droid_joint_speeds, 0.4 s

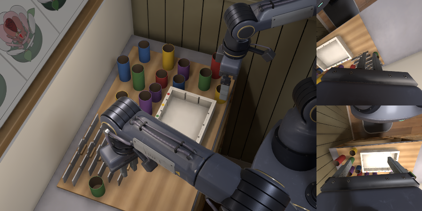R joints -20 -2 9 110 -17 82 33, 310 -153 260, 0 0 -100, 0 100 0, 110. L joints -7 21 8 83 -24 83 -14, 475 196 249, 1 2 -100, 56 83 2, 18. Torso joints 501. Base. Camera 235 605 1183, 21 -54 -82, -94 -34 -1

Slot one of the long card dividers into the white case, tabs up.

[0.00, 0.00, 0.00, 0.00, 0.00, 0.00, 0.00, 0.00, -0.01, 0.51, 0.09, -0.32, -0.15, -0.15, -0.53, 0.84, 0.000, 0.000, 0.000, 0.000]
